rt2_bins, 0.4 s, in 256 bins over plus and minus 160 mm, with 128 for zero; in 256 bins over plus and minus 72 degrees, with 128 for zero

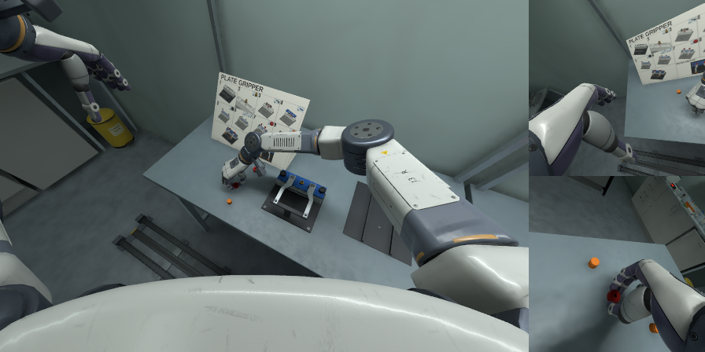R 510 123 16, 0 0 -100, -29 96 0, 18, tips 15 30 124, 24 64 125, 6 63 125, -10 40 64, -21 39 58. L 472 337 413, 0 0 -100, -100 0 0, 96, tips 15 12 123, 21 -106 124, 4 -106 125, -13 -107 122, -28 -104 102. Camera 122 1 627, 58 1 -82, 1 -100 0

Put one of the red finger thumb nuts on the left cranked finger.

0 128 124 138 128 128 131 249 128 128 128 128 127 128 128 127 128 128 128 125 128 129 126 128 128 128 128 128 128 0 128 128 128 128 128 128 128 128 128 128 128 128 128 128 128
